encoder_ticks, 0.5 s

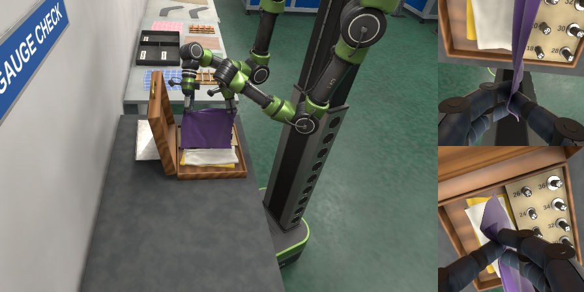R joints 3 -3 121 34 -96 130, 455 -184 251, -2 -1 -100, -54 -84 2, 0, tips 0 -16 143, 12 -4 145, -12 -4 145. L joints -43 5 112 44 -105 134, 291 -98 255, -24 8 -97, -35 -94 1, 0, tips 0 5 146, 12 -4 147, -12 -7 148. Torso joints 841. Base. Camera 897 823 1015, -39 -64 -66, -88 46 7
2088,2017,3427,2433,955,3525,0,0,-16,143,12,-4,145,-12,-4,145,1556,2103,3317,2551,854,3576,0,0,5,146,12,-4,147,-12,-7,148,841,0,0,2048

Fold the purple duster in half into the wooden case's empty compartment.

2088,2018,3427,2433,956,3524,0,0,-1,137,12,-16,138,-12,-16,138,1555,2102,3319,2550,854,3576,1,0,-18,133,12,13,138,-12,13,138,841,0,0,2048
